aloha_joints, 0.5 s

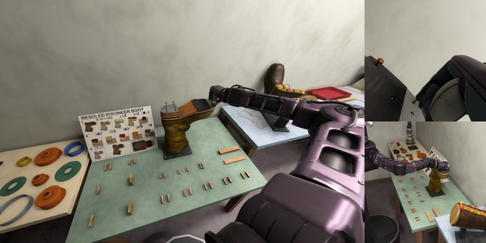R joints -35 97 27 101 31 -31 71, 551 -465 347, 51 -13 -85, 82 -22 52, 0, tips 18 37 67, 14 41 105, 5 37 63, -9 34 56, -19 32 50. Torso joints 631. Base. Camera 125 -46 681, 66 -38 -65, -50 -87 0
[-0.611, 1.698, 0.471, 1.764, 0.542, -0.537, 1.242, 0.00, 0.018, 0.037, 0.067, 0.014, 0.041, 0.105, 0.005, 0.037, 0.063, -0.009, 0.034, 0.056, -0.019, 0.032, 0.050, 0.631, 0.000, 0.000, 0.000]

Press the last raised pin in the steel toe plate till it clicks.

[-0.578, 1.713, 0.464, 1.752, 0.603, -0.541, 1.195, 0.00, 0.018, 0.037, 0.068, 0.014, 0.040, 0.105, 0.005, 0.037, 0.063, -0.008, 0.034, 0.056, -0.018, 0.032, 0.050, 0.631, 0.000, 0.000, 0.000]
